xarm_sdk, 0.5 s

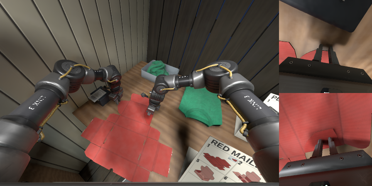R 529 -73 19, 6 14 -99, 92 -39 0, 20. L 630 168 12, 1 1 -100, 90 -44 0, 20. Base. Head 0 48. Camera 128 0 663, 67 0 -74, 0 -100 0
right.set_servo_cartesian([528.7, -73.1, 19.1, -179.9, -8.6, 67.0])
right.set_gripper_position(156)
left.set_servo_cartesian([630.0, 168.2, 12.1, 179.9, -0.6, 63.6])
left.set_gripper_position(155)
base.move(0.0, 0.0, 0.0)
head.move(0.0, 47.6)

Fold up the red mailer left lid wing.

right.set_servo_cartesian([529.3, -71.8, 15.1, -180.0, -9.0, 67.1])
right.set_gripper_position(157)
left.set_servo_cartesian([625.7, 162.4, 19.6, 164.7, 1.2, 64.5])
